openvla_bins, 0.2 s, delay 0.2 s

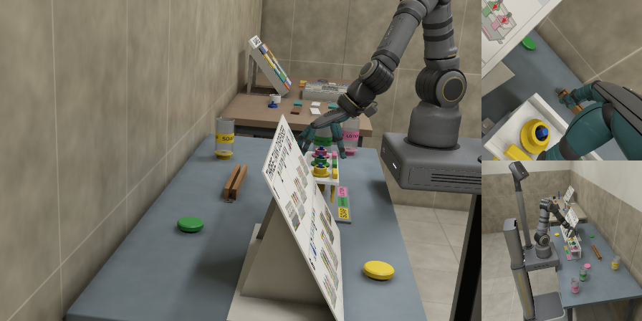R 194 -18 1421, -6 96 29, -99 -9 11, 81, tips 12 -11 103, 20 85 105, 5 90 106. Base. Camera 539, 6 -96 -29

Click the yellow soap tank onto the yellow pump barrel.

112 113 154 128 134 130 255 128 128 128 128 128 128 128 128 128 128 128 128
